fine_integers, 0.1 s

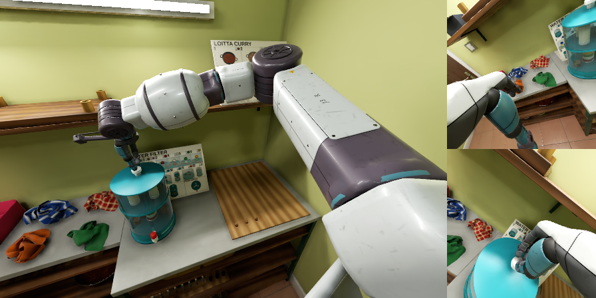R 749 -36 378, 0 -2 -100, 99 -16 0, 8, tips 21 44 153, 34 72 155, 9 72 155. L 550 372 288, 0 0 -100, -100 0 0, 119, tips 21 13 152, 30 -130 154, 6 -130 154. Base. Head -33 31. Camera 118 -49 762, 72 -47 -52, -55 -84 0
74880,-3582,37783,23801,20332,-230,776,2117,4397,15299,3372,7186,15503,852,7239,15490,54991,37172,28752,22219,-22200,47,11900,2136,1349,15195,2990,-12958,15360,574,-13009,15448,0,0,0,-5780,5419

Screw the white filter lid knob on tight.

74962,-3696,37755,19425,24677,-28,832,2112,4389,15300,3370,7214,15493,850,7233,15492,55006,37168,28628,22217,-22195,-7,11900,2134,1348,15194,2991,-12956,15361,574,-13007,15449,7,9,3,-5776,5420
